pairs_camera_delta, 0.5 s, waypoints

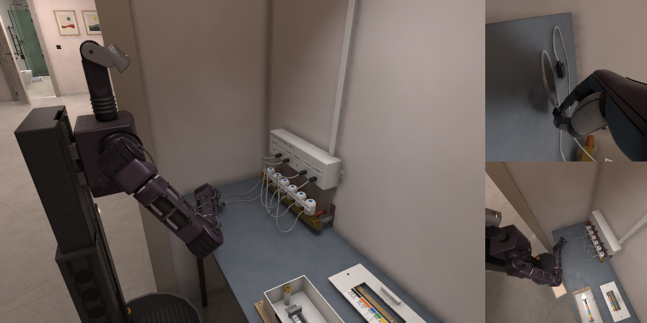R -99 187 1227, 57 54 62, -50 -37 78, 2, tips 13 29 103, 14 51 104, 6 37 54, -8 33 48, -18 34 44. Base. Camera 746, -2 -90 -44

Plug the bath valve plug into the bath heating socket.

position x=+22 y=-113 z=-32 rotation rx=+0.1 ry=+0.3 rz=-0.1 grip=-2 thumb thumb_x=+2 thumb_y=+12 thumb_z=-4 index index_x=+2 index_y=-10 index_z=-4 middle middle_x=+0 middle_y=+0 middle_z=-1 ring ring_x=+0 ring_y=+0 ring_z=+0 little little_x=+0 little_y=+1 little_z=-1 | base forward=+0 left=+0 turn_left=+0.0
